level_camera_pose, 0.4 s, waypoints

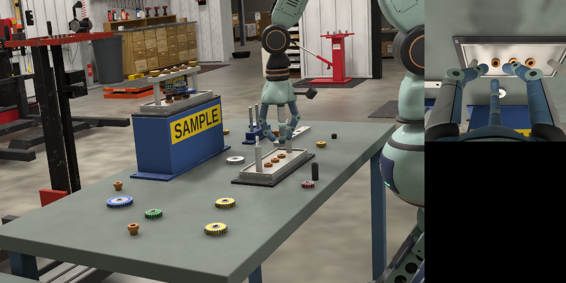R 150 362 1509, 0 100 0, -86 0 -50, 30, tips 0 -22 146, 20 12 147, -20 11 147. Base. Camera 438, -2 23 97, 100 8 0
R537590627500600500414500450030t500500500i500500500m500500500 B500500500

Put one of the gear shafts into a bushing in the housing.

R534573641499600499413499451031t500499500i500501500m499501500
